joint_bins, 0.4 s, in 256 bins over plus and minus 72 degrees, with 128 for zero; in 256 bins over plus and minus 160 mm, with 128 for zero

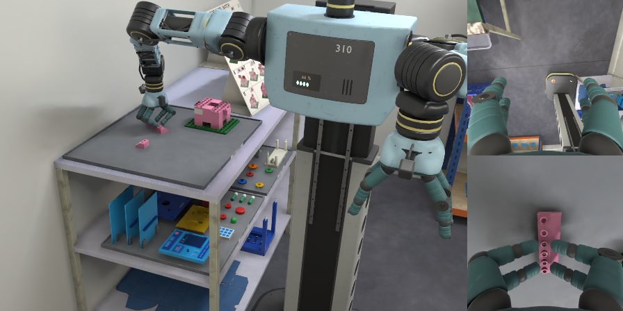R joints -35 95 -102 75 72 51 -131, -142 -642 22, 0 0 -100, -92 40 0, 13, tips 19 -15 109, 19 14 109, -19 14 109, -19 -15 109. L joints 106 48 -94 91 -79 98 -47, 504 236 311, 0 0 -100, 0 -100 0, 112, tips 19 66 131, 19 -66 131, -19 -66 131, -19 66 131. Torso joints 740. Base. Camera 1195 274 728, -81 -37 -45, -43 90 2

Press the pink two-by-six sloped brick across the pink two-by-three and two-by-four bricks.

128 128 128 128 128 128 128 18 128 132 128 128 124 128 128 124 128 128 132 128 128 128 128 128 128 128 128 255 128 128 128 128 128 128 128 128 128 128 128 128 128 128 128 128
